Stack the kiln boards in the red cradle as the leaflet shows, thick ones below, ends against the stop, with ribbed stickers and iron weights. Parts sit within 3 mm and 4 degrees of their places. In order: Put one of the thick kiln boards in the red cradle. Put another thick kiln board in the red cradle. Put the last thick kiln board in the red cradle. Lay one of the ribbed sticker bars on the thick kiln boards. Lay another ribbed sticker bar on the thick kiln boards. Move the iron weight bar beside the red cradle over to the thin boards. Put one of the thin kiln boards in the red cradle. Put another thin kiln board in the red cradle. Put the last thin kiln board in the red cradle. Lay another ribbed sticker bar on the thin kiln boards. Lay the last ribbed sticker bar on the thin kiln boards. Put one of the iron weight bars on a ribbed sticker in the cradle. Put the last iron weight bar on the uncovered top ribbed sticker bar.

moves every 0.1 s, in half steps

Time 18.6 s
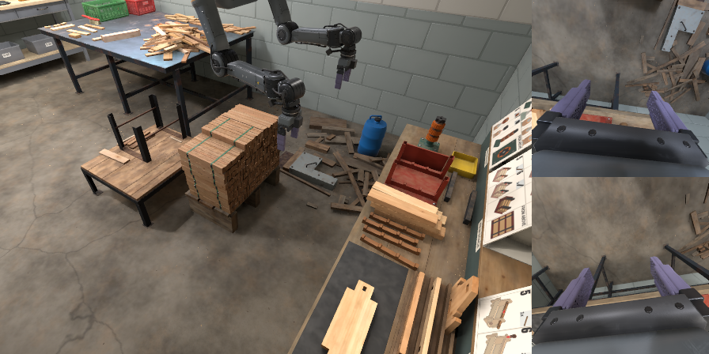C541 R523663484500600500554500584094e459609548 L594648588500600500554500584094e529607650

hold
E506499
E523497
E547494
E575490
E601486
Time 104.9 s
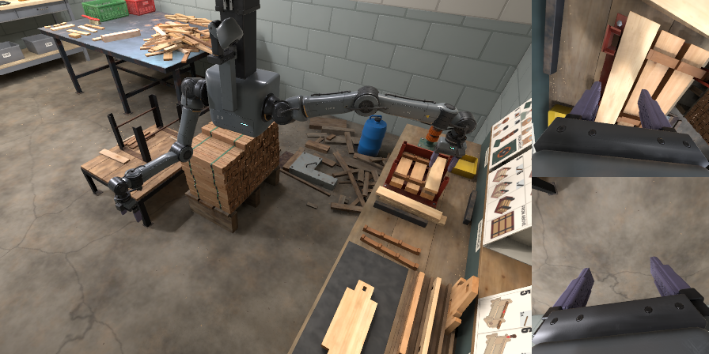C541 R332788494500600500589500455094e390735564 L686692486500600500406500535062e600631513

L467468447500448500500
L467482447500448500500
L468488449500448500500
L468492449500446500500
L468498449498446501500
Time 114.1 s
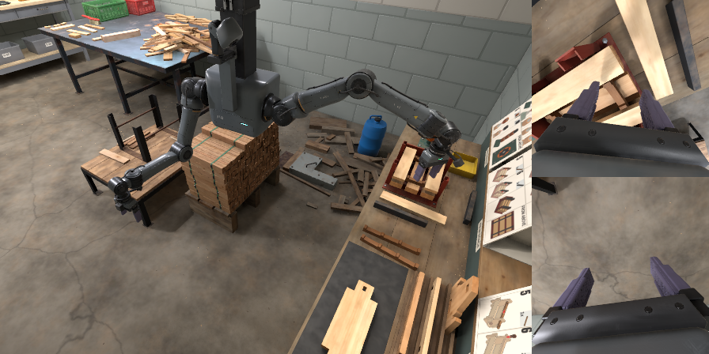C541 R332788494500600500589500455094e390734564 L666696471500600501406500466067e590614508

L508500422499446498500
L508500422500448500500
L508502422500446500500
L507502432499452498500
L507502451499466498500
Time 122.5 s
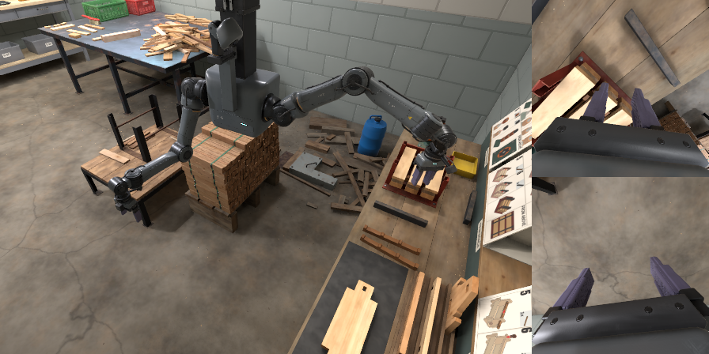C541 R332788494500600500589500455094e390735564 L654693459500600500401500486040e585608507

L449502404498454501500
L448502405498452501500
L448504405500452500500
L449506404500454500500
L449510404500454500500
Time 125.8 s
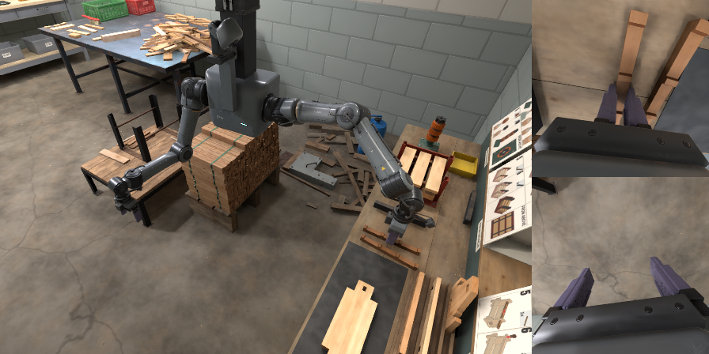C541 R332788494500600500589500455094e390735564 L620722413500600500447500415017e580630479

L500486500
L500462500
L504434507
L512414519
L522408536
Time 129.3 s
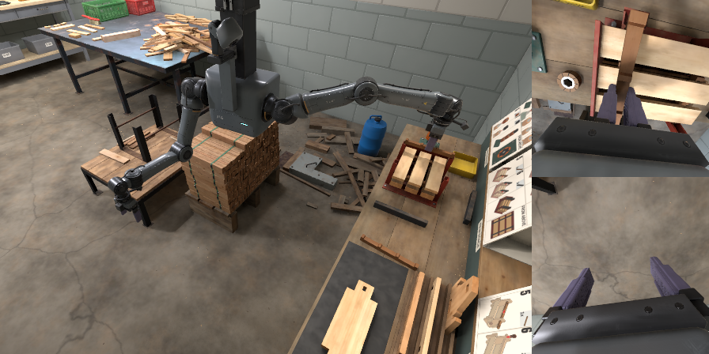C541 R332788494500600500589500455094e390734564 L687691517500600500447500415017e601626525

L500538500
L500548500
L500546500
L500534500
L500516500
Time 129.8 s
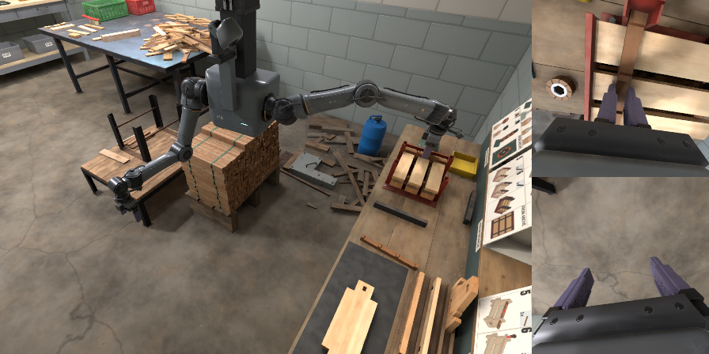C541 R332788494500600500589500455094e390734564 L687702517500600500447500415017e602629526

L500504500
hold
hold
L500500500500500500515
L500500500500500500513e502508496
hold
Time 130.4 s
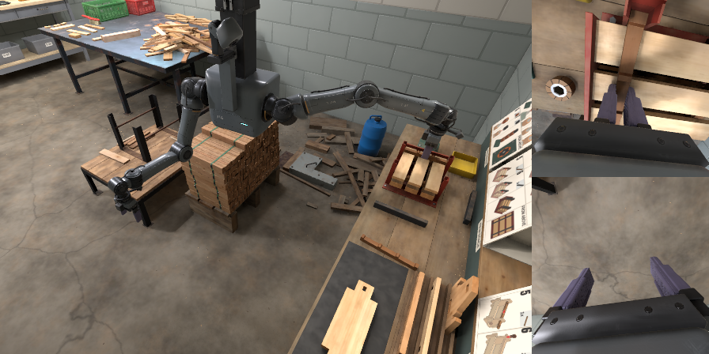C541 R332788494500600500589500455094e390734564 L687702517500600500447500415017e603630526

hold
hold
hold
L500496500
L500476500
L498454497
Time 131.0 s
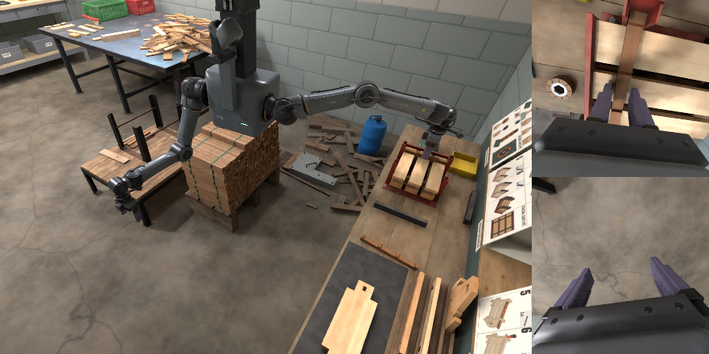C541 R332788494500600500589500455094e390734564 L687700517500600500447500415030e602629526

L489440479
L478440457500502500500
L463458433
L453478418
L449490411501502502500
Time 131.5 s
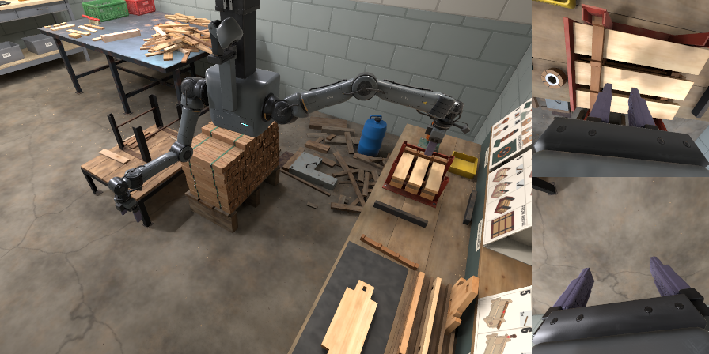C541 R332788494500600500589500455094e390734564 L680688504500600500446500416030e597618521

L451494410500502500510
L451498410500502500500
L451498410498502501500
L450500409498504501500
L451500410
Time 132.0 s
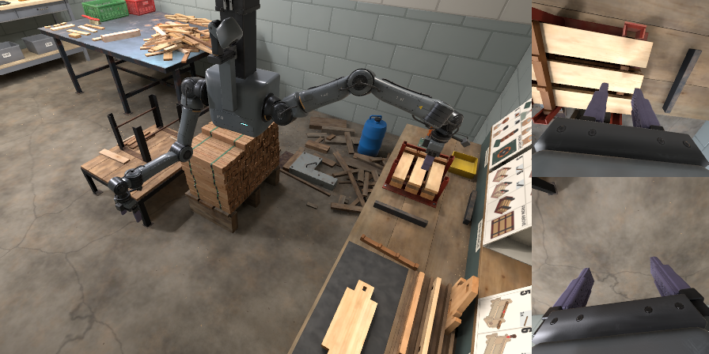C541 R332788494500600500589500455094e390734564 L666687479501600500444500417040e591612514

L449500411
L451502410501502502500
L451502410
L451502410498502501500
L451500410497504499500
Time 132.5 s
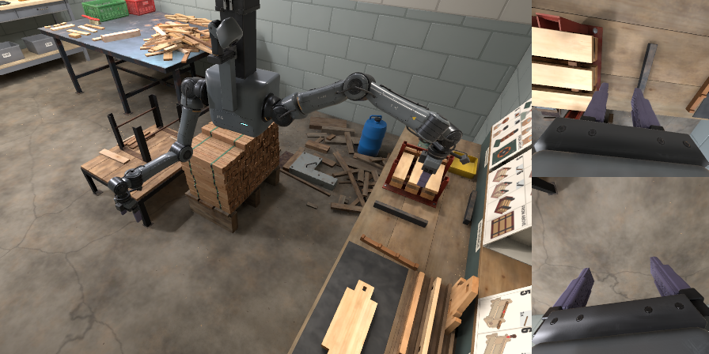C541 R332788494500600500589500455094e390734564 L652687454500600500442500418040e586612502

L451500410
L451502410500502500500
L451506410
L451508410500502500500
L449510411498502501500
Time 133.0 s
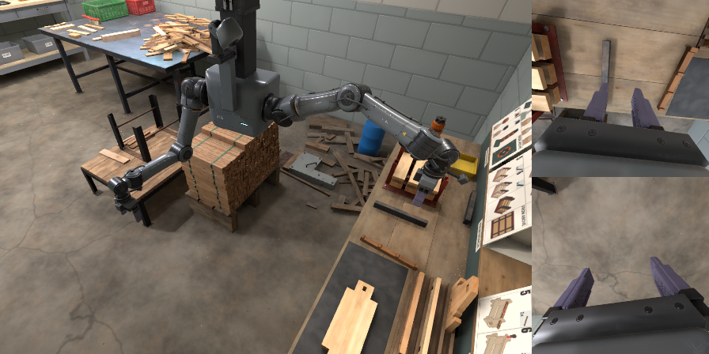C541 R332788494500600500589500455094e390734564 L639688429500600501440501420040e578616487

L452514412498502501500
L452518412e468546442
L452522412500504500500
L453528414
L457542421
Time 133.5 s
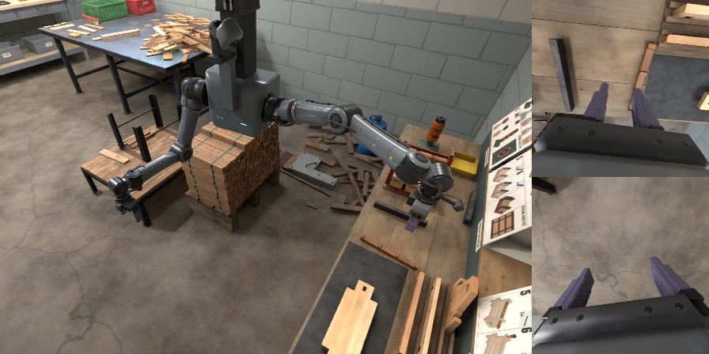C541 R332788494500600500589500455094e390735564 L625693405500600501439501421040e569630471

L464554431497502499500
L477552456e494540483
L490542476e500518496
L498524489e506504501
hold
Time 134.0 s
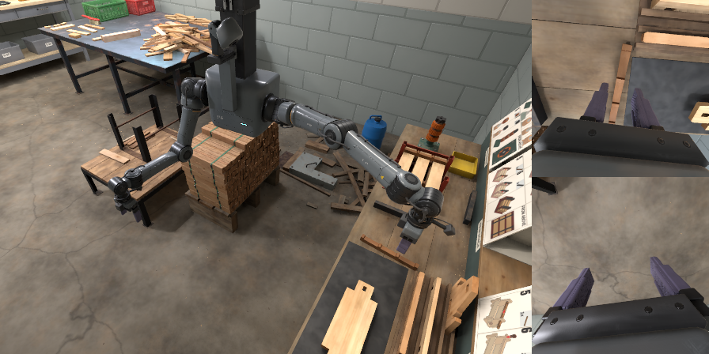C541 R332788494500600500589500455094e390735564 L619705395500600500438501422040e567640466

hold
hold
L482516513
L466536528
L465552527
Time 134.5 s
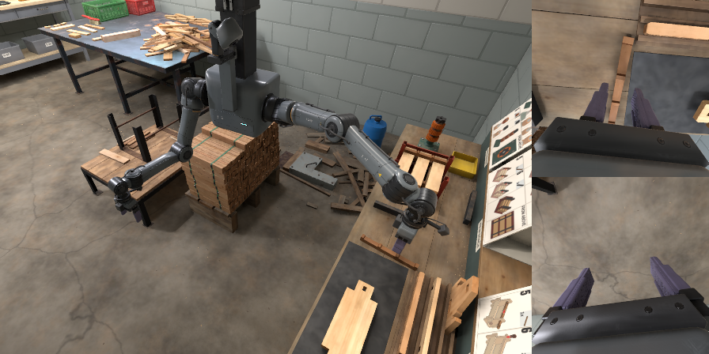C541 R332788494500600500589500455094e390735564 L616709398500600500438500422040e568633469

L477564519
L489558509
L498544504
L502524499
hold
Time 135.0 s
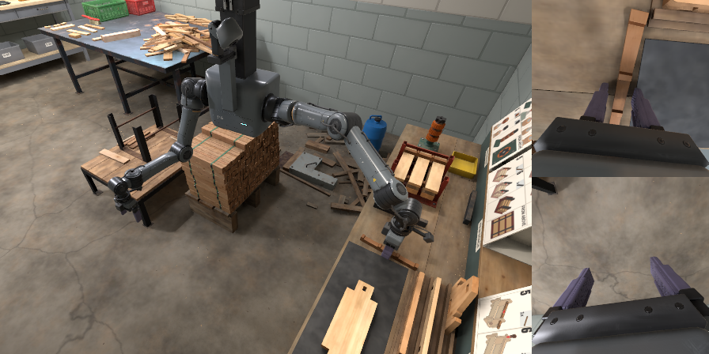C541 R332788494500600500589500455094e390735564 L613722400500600500438500422040e570634470

hold
hold
L500500500500500500460
hold
hold
hold
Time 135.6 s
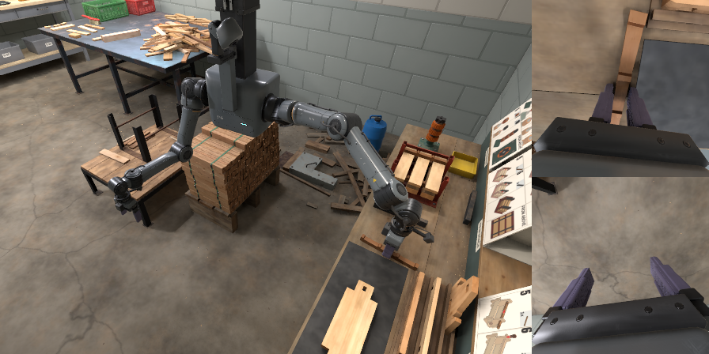C541 R332788494500600500589500455094e390735564 L613722400500600500438500422019e570634470

hold
hold
L500486500
L500464500
L504438507
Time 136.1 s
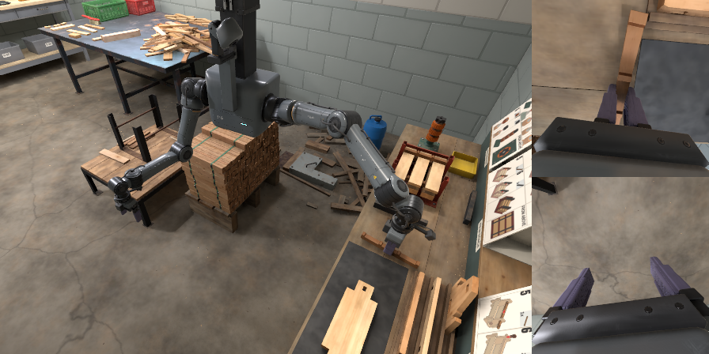C541 R332788494500600500589500455094e390735564 L613717400500600500438500422017e570632470

L513420520
L524418539501498502500
L536428558
L545442571502498499500
L549452578502496499500
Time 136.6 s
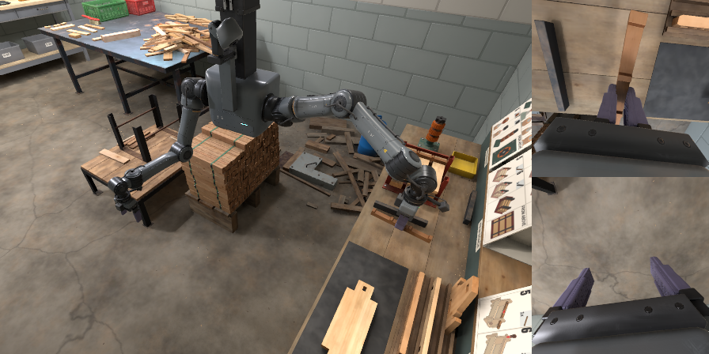C541 R332788494500600500589500455094e390735564 L622697414500600499439500421017e573618480

L551462581
L552470583500496500500
L553476585
L554480586503498501500
L554482586503496501500
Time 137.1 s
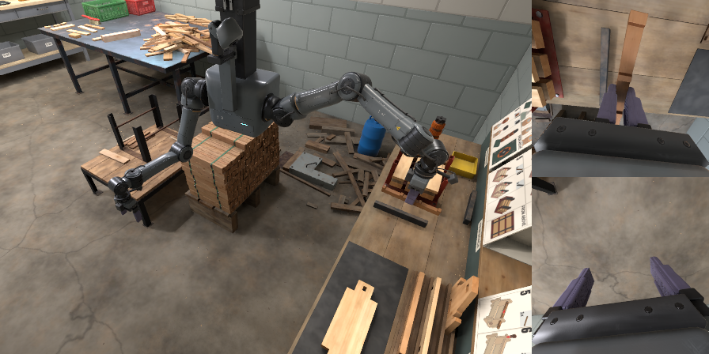C541 R332788494500600500589500455094e390735564 L636690437500600500442500419017e579609495

L554486586500496500500
L557490587
L557492587502498499500
L554492586502496499500
L553494585500496500500
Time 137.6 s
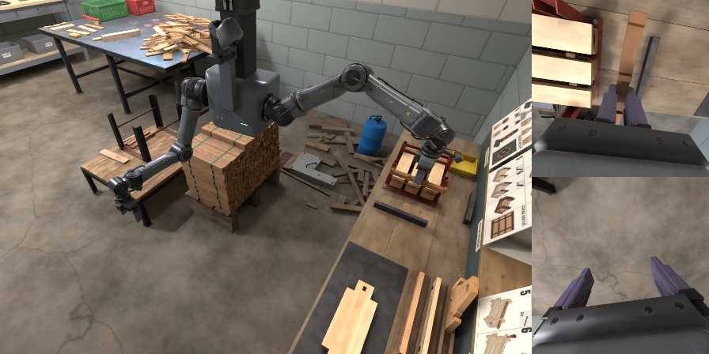C541 R332788494500600500589500455094e390735564 L651688461500600500444500417017e584606508

L554498586500496500500
L555498588
L549498575500498500500
L537500555500498500500
L521500534
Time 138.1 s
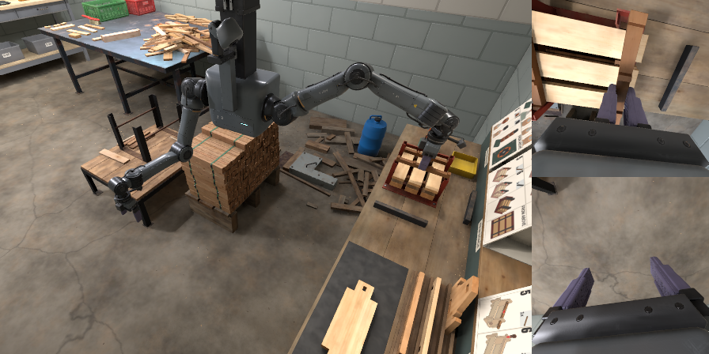C541 R332788494500600500589500455094e390735564 L664688481500600499446499416017e589608516

L508500514
hold
hold
hold
L500508500
L500516500
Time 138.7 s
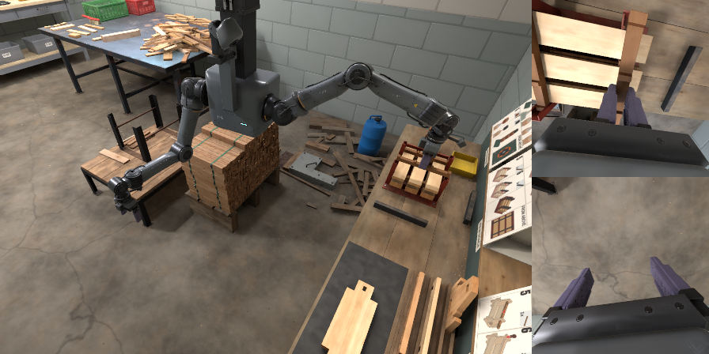C541 R332788494500600500589500455094e390735564 L664688482500600500446500416017e589608517

L500522500
L500526500
L500540500
L500550500
L500544500
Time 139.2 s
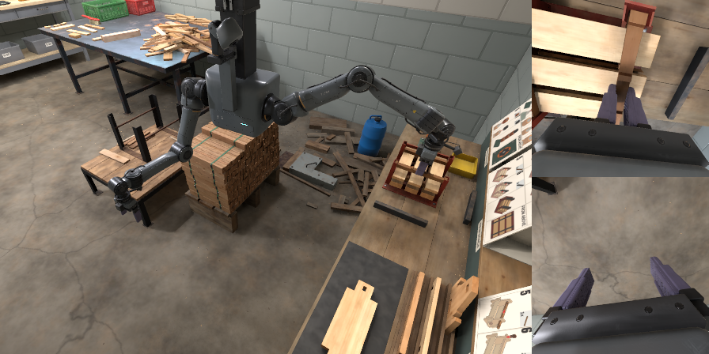C541 R332788494500600500589500455094e390735564 L664698482500600500446500416017e592612518

L500532500
L500518500
hold
hold
hold
L500502500500498500515
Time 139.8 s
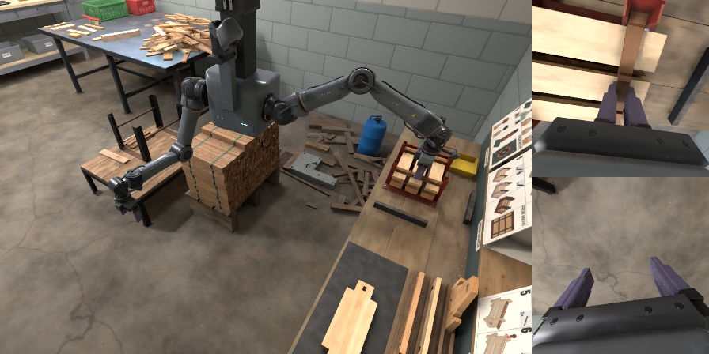C541 R332788494500600500589500455094e390735564 L664702482500600500446500416017e593613519

L500502500500498500513
hold
hold
hold
hold
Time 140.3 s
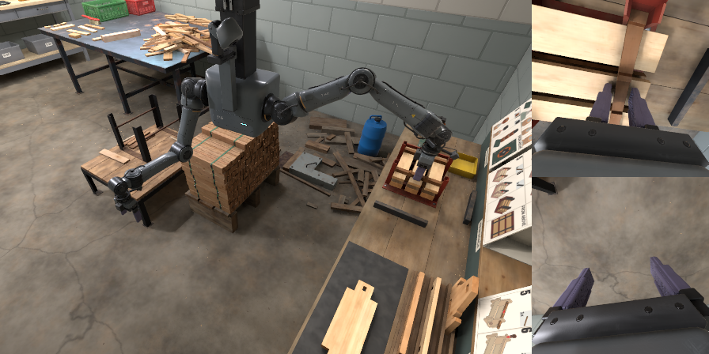C541 R332788494500600500589500455094e390735564 L664702482500600500447500415030e593613519

L500486500
L500464500
L505446490497500495500
L514436470494502490500
L527444445490502480500
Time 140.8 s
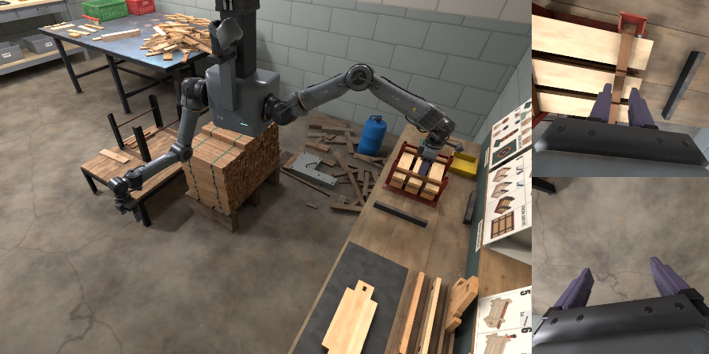C541 R332788494500600500589500455094e390735564 L666692479504600497446500416030e590609518

L539466423484500470500
L545484410479500466500
L548492406479502466500
L548496404479502463470
L548498404478502462500
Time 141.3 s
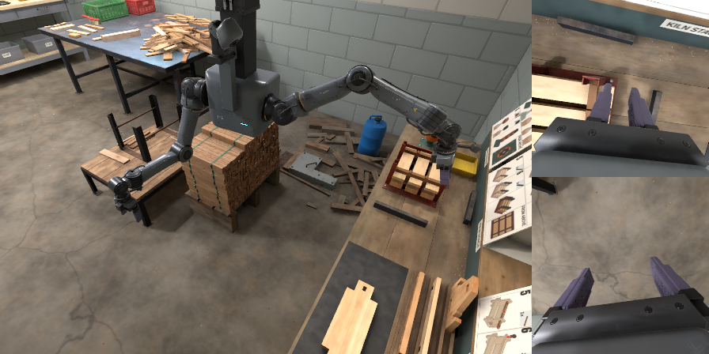C541 R332788494500600500589500455094e390735564 L678686455533592480446502416030e591612515

L547508405479502463500
L546518408479502466500
L541536418480502468500
L533556432483500473500
L522564453488500481500
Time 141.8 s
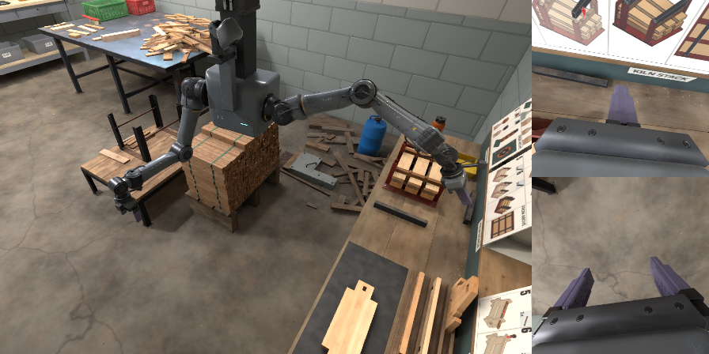C541 R332788494500600500589500455094e390735564 L689693432558574465446503416000e595624508

L510556475494502490500
L504536491497500495500
L502516499
hold
hold
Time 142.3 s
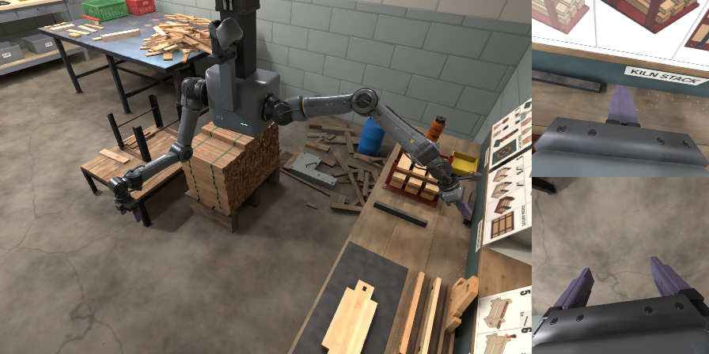C541 R332788494500600500589500455094e390735564 L691702429561570463446503416000e597629506

hold
Le504506507
Le509512511
L500502500e511516514
Le510516512
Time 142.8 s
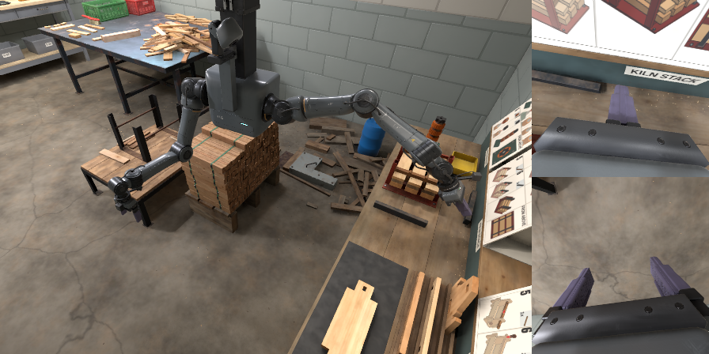C541 R332788494500600500589500455094e390734564 L691702429561570463446503416000e599631508

Le509516511
L502502499502500499500e508520509
L511518503506494494500e504526488
L521538503511486491500e496540460
L528550504516480488500e490564435
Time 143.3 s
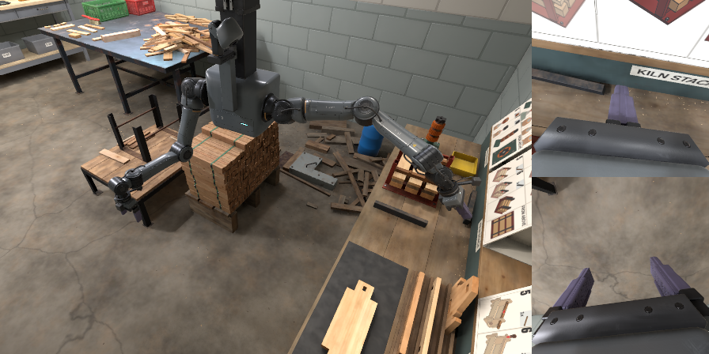C541 R332788494500600500589500455094e390734564 L694707429567569471452511413000e600639506

L529548501519476486500e480592427
L527546505516480488500e480602435
L524546508511486491500e474596448
L520540513507490496500e476572461
L515532517504494500500e481540474
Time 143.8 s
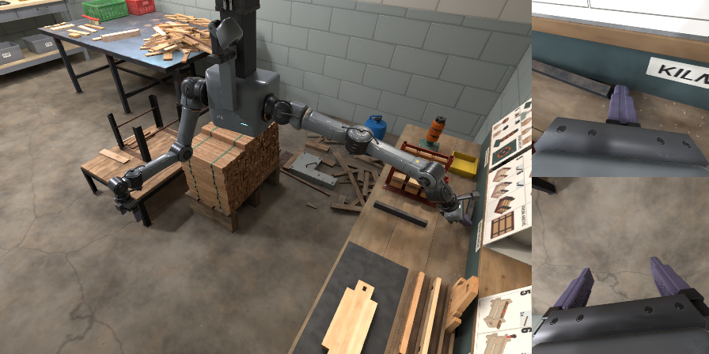C541 R332788494500600500589500455094e390734564 L700719432574566489466523409000e594662490

L511514510
L510502512
L507492515498502497500e518474524
Re498500501 L499494522e525446536
L493504538503498501500e520430532
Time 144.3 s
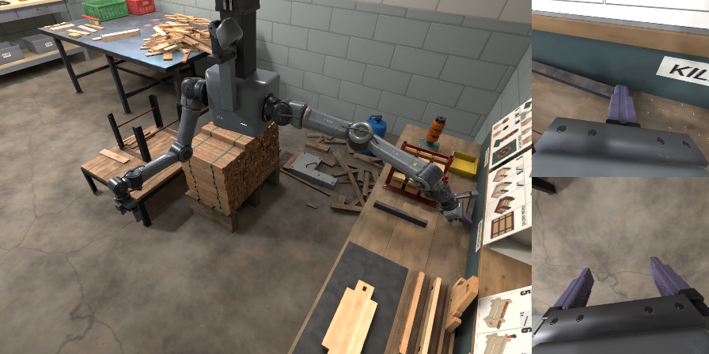C541 R332788494500600500589500455094e390735564 L701719434576564487465523409000e596659493

L489510554507490500500
L489508554511486495500
L487504543515482490500
L490498532518476487500
L496494524519474486500
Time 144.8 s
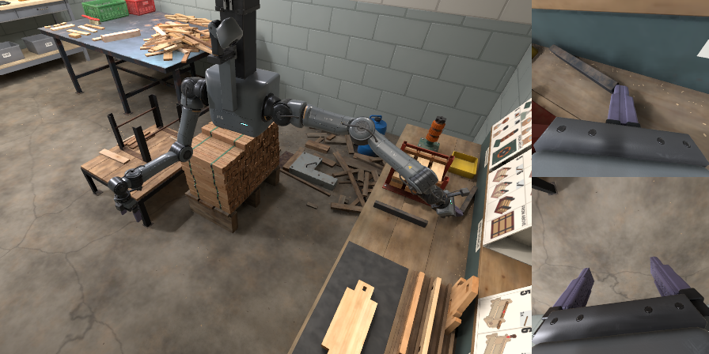C541 R332788494500600500589500455094e390734564 L699719445581558508482537409000e597654494

L499498529522474486500
L498504534524472485500
L495504534519476488500
L495504529511484495500
L496500517505494497500
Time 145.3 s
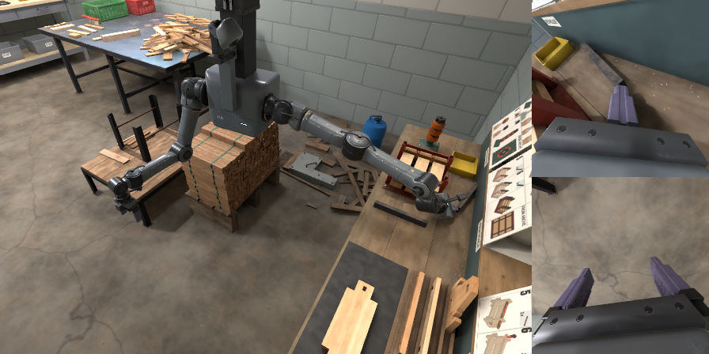C541 R332788494500600500589500455094e390734564 L698719453582548532504551414000e592667488

L496500500
L495500492
hold
L498500497
hold
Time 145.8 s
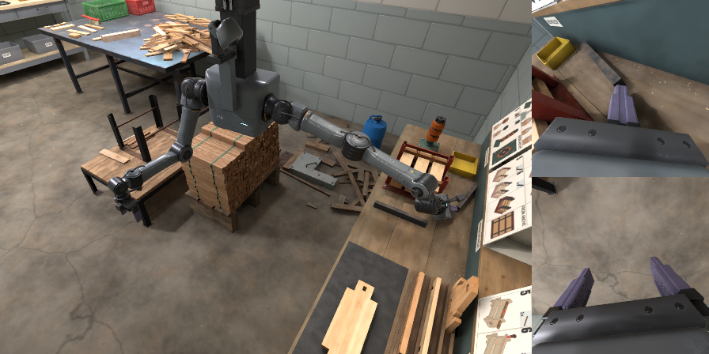C541 R332788494500600500589500455094e390734564 L697719452582547532504552414000e592668488

hold
L485480495
L471458488
L474430488496498500500
L484414493488494503500
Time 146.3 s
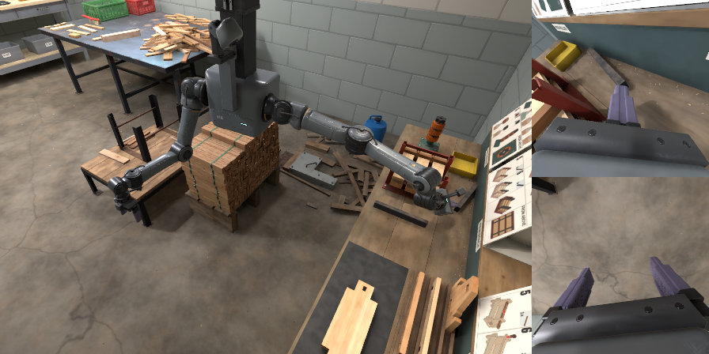C541 R332788494500600500589500455094e390734564 L692708450582548531504549413000e594662490

L498414501472486508500
L510430505457480515500
L514452508451476516500
L513468506450476515533
L514480503450476515500
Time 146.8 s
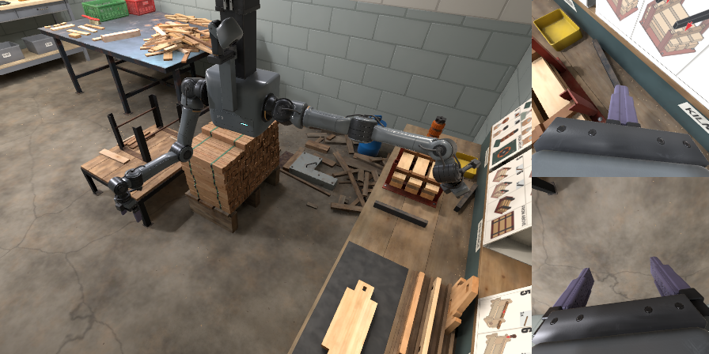C541 R332788494500600500589500455094e390734564 L695694451569569522519512403000e596652494

L515484505449476513500
L515490502449478513500
L517492501450478515500
L514494500450478515500
L514496500450476515500
